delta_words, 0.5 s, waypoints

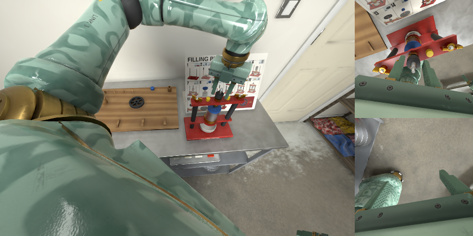R 526 638 -142, 0 100 0, 77 0 -64, 110. L 161 307 333, 0 100 -1, 87 -1 -49, 39. Base. Head 40 55. Camera 1360, 0 82 58, 100 0 0

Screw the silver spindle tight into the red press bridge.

R right 0 tipaway 0 L left 1 ccw 16 close 24 B500500500
